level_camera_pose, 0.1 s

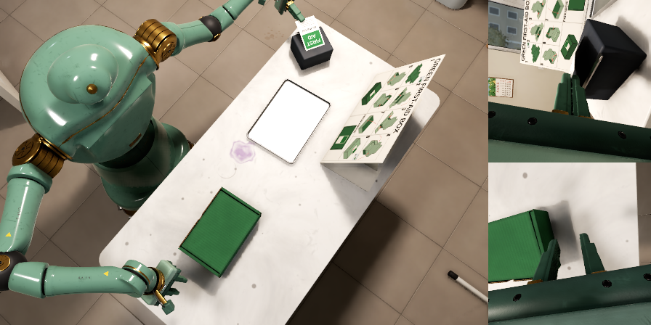R -198 1202 13, 37 93 -6, -55 16 -82, 30. L 196 1242 941, 60 16 -79, -9 99 13, 0. Base. Camera 2093, -1 95 30, 100 1 0
R451801253537593494445516418030 L549811485560516421491599513000 B500500500

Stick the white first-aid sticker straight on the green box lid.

L549801480558520421489598517000
